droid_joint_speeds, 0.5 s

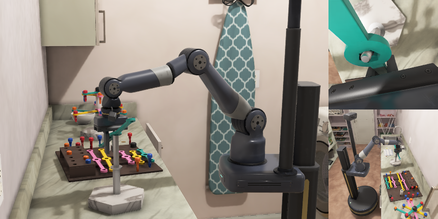R joints -26 51 47 1 80 89, 595 269 183, 2 2 -100, 89 46 2, 16. Torso joints 594. Base. Camera 402 1820 633, 0 -98 -19, -100 0 0

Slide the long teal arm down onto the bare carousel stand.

[0.00, 0.01, 0.00, -0.01, -0.01, 0.02, 0.77, 0.000, 0.000, 0.000, 0.000]
